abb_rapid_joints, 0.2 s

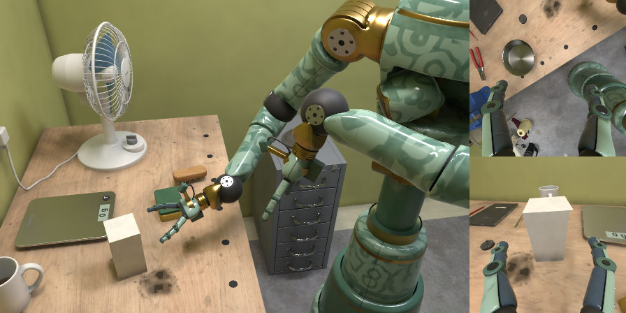R joints -11 36 -9 87 118 34 17, 381 -401 100, 85 -47 -23, -48 -88 0, 83, tips 0 -50 96, 0 49 96. L joints 78 4 -82 99 -117 86 -80, 350 -130 279, 24 -23 -94, -97 -15 -21, 83, tips 0 49 97, 0 -49 97. Torso joints 523. Camera 788 104 717, -66 -48 -57, -59 81 0
T_ROB_R: MoveAbsJ [-11.2,36.2,-8.7,86.9,118.0,33.6,16.8], vmax, fine, tool0;
T_ROB_R: g_MoveTo 83.2;
T_ROB_R: Set_thumb [0.0,-50.0,96.3];
T_ROB_R: Set_index [0.0,49.3,96.4];
T_ROB_L: MoveAbsJ [78.2,4.2,-82.3,99.3,-117.2,85.6,-80.0], vmax, fine, tool0;
T_ROB_L: g_MoveTo 83.2;
T_ROB_L: Set_thumb [0.0,49.3,96.7];
T_ROB_L: Set_index [0.0,-49.0,96.8];
Set_torso [523.0];

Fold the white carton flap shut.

T_ROB_R: MoveAbsJ [-18.9,38.7,-6.5,98.9,124.1,38.7,11.0], vmax, fine, tool0;
T_ROB_R: Set_thumb [0.0,-49.4,96.4];
T_ROB_R: Set_index [0.0,49.0,96.3];
T_ROB_L: MoveAbsJ [78.2,4.2,-82.3,99.2,-117.2,85.5,-80.1], vmax, fine, tool0;
T_ROB_L: Set_thumb [0.0,49.0,96.8];
T_ROB_L: Set_index [0.0,-49.3,97.1];
